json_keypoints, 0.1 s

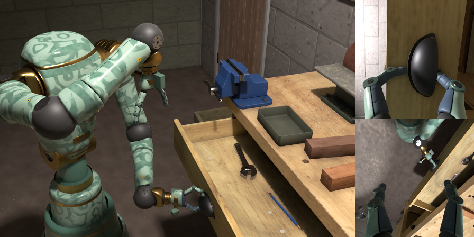R 357 23 379, 0 0 -100, 0 100 0, 83, tips 0 -50 96, 0 49 97. L 420 152 58, 81 59 1, 0 1 -100, 21, tips 0 16 84, 0 -16 84. Camera 960 -560 839, -58 65 -50, 75 66 -2
{"right": {"points": [357.6, 23.3, 499.2, 357.4, -28.7, 379.4, 357.3, 74.5, 379.1], "thumb": [0.0, -49.5, 96.4], "index": [0.0, 49.0, 96.9]}, "left": {"points": [323.1, 81.2, 56.7, 420.4, 151.8, 37.4, 420.2, 151.4, 78.4], "thumb": [0.0, 16.0, 83.7], "index": [0.0, -15.9, 84.5]}}

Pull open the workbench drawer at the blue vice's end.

{"right": {"points": [357.2, 23.0, 499.4, 357.0, -29.0, 379.6, 356.8, 74.2, 379.2]}, "left": {"points": [320.6, 77.7, 58.0, 418.1, 147.7, 33.1, 418.1, 147.6, 83.3], "thumb": [0.0, 24.1, 91.9], "index": [0.0, -24.5, 92.5]}}
